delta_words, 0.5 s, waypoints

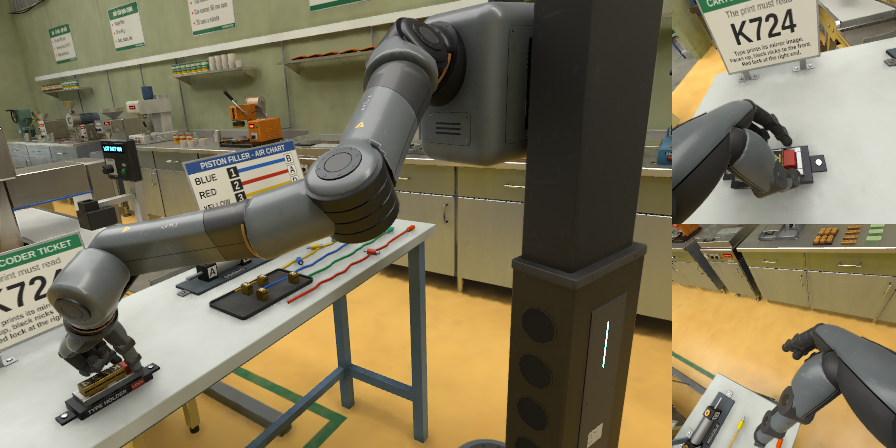R 305 98 1383, -73 68 4, 40 38 83, 96, tips 17 -13 122, 29 106 123, 6 107 125, -18 107 121. L -379 406 625, 22 92 31, 93 -11 -34, 19, tips 17 -22 124, 26 -71 125, 6 -45 70, -13 -40 63. Base. Camera 445, -2 30 95, 100 8 0

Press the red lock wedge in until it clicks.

R right 0 L right 9 up 20 near 3 tipnear 5 tipleft 4 open 1t500500500i500500500m500501505r500500503 B500500500
